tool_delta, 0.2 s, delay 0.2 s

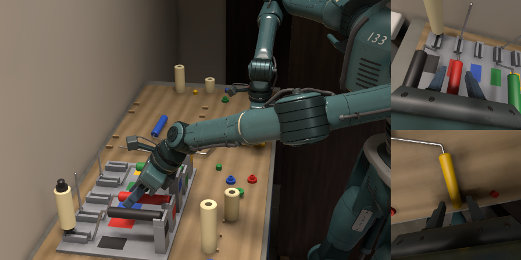R 171 760 1363, 0 100 0, 17 0 98, 48. L -161 709 994, -61 79 10, 17 1 98, 44. Base. Camera 807, -1 48 88, 100 2 0

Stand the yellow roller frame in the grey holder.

R503501521500499500462 L516500477502499495506
